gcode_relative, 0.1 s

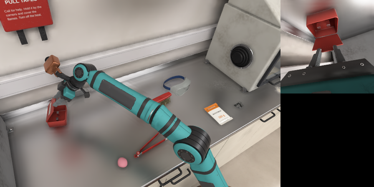R 618 -864 139, 67 -22 -71, 31 95 0, 40. Camera 650 -107 876, -41 -58 -70, -86 51 7

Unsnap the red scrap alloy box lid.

G91 G1 X9.0 Y-3.2 Z3.2 A0.0 B0.0 C0.0 S38.7
